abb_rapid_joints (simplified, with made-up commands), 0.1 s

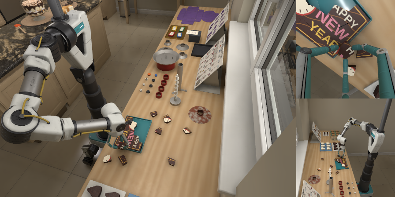R joints 80 70 -116 114 -111 60 -54, 340 -306 52, 0 0 -100, 25 -97 0, 42, tips 0 -28 199, 23 13 199, -24 13 200. Torso joints 470. Base. Camera 704 -762 1002, -25 65 -72, 95 31 -5
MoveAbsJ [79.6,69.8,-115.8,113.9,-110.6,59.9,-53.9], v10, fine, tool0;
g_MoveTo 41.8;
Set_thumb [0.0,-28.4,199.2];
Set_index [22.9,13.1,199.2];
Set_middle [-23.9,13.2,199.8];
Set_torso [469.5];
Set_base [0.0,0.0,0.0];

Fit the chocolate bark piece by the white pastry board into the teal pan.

MoveAbsJ [79.2,56.6,-114.1,110.5,-109.2,61.7,-48.4], v600, fine, tool0;
g_MoveTo 27.2;
Set_thumb [0.0,-24.4,198.3];
Set_index [16.0,9.8,197.7];
Set_middle [-17.1,9.2,198.1];
Set_base [0.1,0.0,0.0];
